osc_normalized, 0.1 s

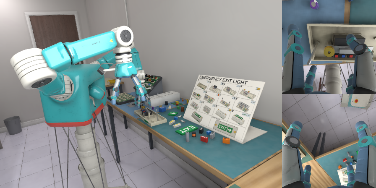R 383 -394 311, 0 1 -100, 64 77 1, 126, tips 0 -73 123, 72 0 123, 0 72 123, -72 0 123. L 365 239 78, -1 0 -100, 96 -28 -1, 93, tips 0 54 128, 79 0 121, 0 -52 128, -82 0 120. Base. Camera 501 -1068 486, -10 96 -25, 99 8 -11

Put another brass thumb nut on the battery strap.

[0.000, 0.000, 0.000, 0.000, 0.000, 0.000, -1.00, 0.000, 0.000, 0.000, 0.000, 0.000, 0.000, 0.000, 0.000, 0.000, 0.000, 0.000, 0.000, 0.000, 0.000, 0.000, 0.000, 0.000, 0.000, -1.00, 0.000, 0.011, -0.006, 0.000, 0.000, 0.000, 0.000, 0.000, 0.000, 0.000, 0.000, 0.000, 0.000, 0.000, 0.000]
